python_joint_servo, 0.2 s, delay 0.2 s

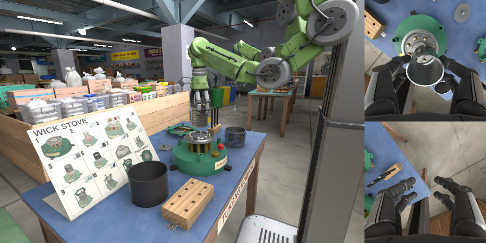R joints 43 -21 90 42 122 145 -156, 381 -472 1059, 0 1 -100, -57 -82 -1, 37, tips 18 -27 147, 18 26 147, -18 27 146, -18 -27 147. L joints -9 -37 71 81 118 152 -101, 395 142 1008, 2 -1 -100, 67 -74 2, 56, tips 19 35 146, 18 -36 146, -18 -38 146, -18 37 146. Torso joints 830. Base. Camera 49 854 1186, 50 -82 -28, -86 -51 -4
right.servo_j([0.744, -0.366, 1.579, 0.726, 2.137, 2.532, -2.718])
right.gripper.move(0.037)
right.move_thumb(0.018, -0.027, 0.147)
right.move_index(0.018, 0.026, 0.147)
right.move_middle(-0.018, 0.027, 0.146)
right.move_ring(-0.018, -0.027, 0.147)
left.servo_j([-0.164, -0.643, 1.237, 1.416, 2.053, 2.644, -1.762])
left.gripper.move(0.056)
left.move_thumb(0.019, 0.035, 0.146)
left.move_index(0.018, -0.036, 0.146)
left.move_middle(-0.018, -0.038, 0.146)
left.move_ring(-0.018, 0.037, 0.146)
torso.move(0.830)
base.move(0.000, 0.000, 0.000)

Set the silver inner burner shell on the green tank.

right.servo_j([0.742, -0.366, 1.578, 0.728, 2.137, 2.531, -2.716])
right.move_index(0.018, 0.027, 0.147)
right.move_ring(-0.018, -0.027, 0.146)
left.servo_j([-0.120, -0.662, 1.191, 1.450, 2.084, 2.596, -1.770])
left.gripper.move(0.041)
left.move_thumb(0.018, 0.018, 0.142)
left.move_index(0.018, -0.011, 0.141)
left.move_middle(-0.018, -0.012, 0.140)
left.move_ring(-0.018, 0.012, 0.141)
